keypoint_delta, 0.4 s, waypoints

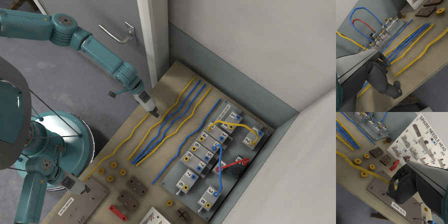R -345 1329 69, 0 100 0, 80 0 -60, 0, tips 16 40 106, 19 55 109, 7 45 63. L -100 1369 379, 0 100 0, -75 0 66, 35, tips 15 -12 111, 15 -82 112, 7 -44 74. Base. Camera 1406, -1 97 26, 100 1 0

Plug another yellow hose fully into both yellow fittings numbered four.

R500500500500500500500500500t506528476i507472474m500500500 L489506495504501495498501501t500499500i500500500m500500500 B501500500
